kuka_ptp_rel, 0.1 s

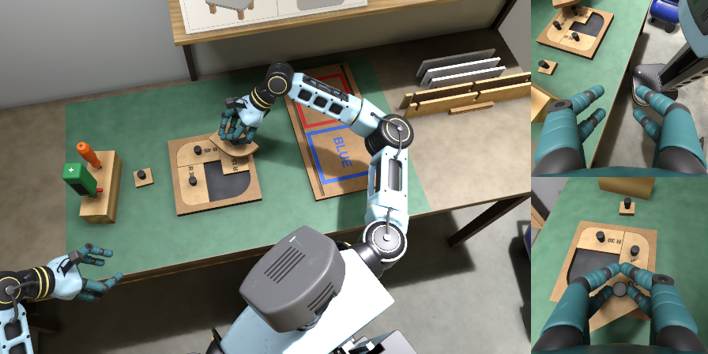R joints 90 51 -74 89 116 -74 51, 543 -130 916, 13 65 -75, 98 -21 -2, 0, tips 19 -5 131, 19 8 131, -19 17 131, -19 -17 131. L joints 91 86 -64 106 -44 98 -150, 372 288 971, -3 -65 -76, -100 6 -1, 40, tips 19 28 131, 19 -28 131, -19 -28 131, -19 28 131. Torso joints 503. Base. Camera 1 115 1884, 36 -24 -90, -57 -82 0

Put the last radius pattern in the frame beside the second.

R: PTP_REL {A1 1.46, A2 -1.36, A3 -1.33, A4 -1.44, A5 2.43, A6 -1.98, A7 -3.33}
L: PTP_REL {A1 0.31, A2 -0.32, A3 0.25, A4 -0.32, A5 0.10, A6 0.41, A7 0.40}
SET_torso({t1 -3.1})
